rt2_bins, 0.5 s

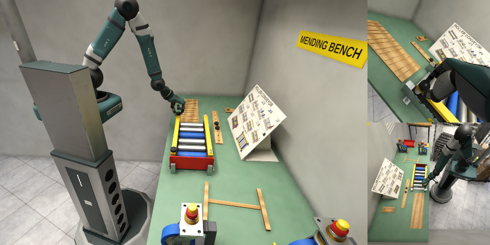R 340 -336 119, 11 3 -99, 49 -87 2, 11, tips 9 29 123, 15 64 125, 7 45 63. Base. Camera -600 -672 654, 81 26 -52, 32 -95 2

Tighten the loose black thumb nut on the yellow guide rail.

0 127 128 128 148 95 78 255 130 128 128 128 128 128 128 128 128 128 128 128
